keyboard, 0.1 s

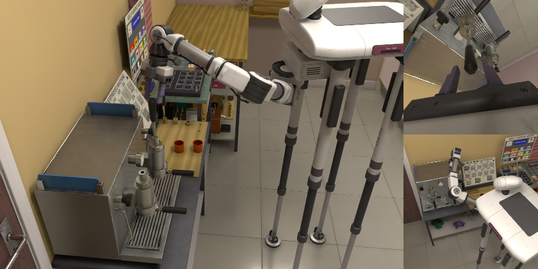R -176 707 1241, -18 95 -24, 81 0 -59, 49. Base. Camera 1211, 0 57 82, 100 0 0

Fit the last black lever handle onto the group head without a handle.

> d1 r5 w11
